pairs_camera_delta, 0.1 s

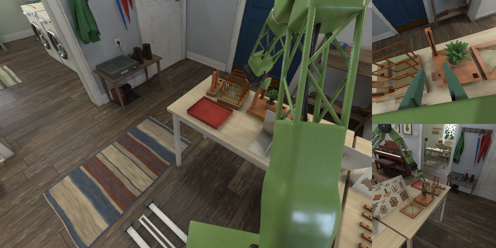R 434 -221 996, 49 6 87, 75 48 -46, 40. Base. Camera 1557, 0 -69 -73

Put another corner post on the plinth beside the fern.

position x=-17 y=-21 z=-2 rotation rx=+0.0 ry=+0.0 rz=+0.1 | base forward=+0 left=+0 turn_left=+0.0
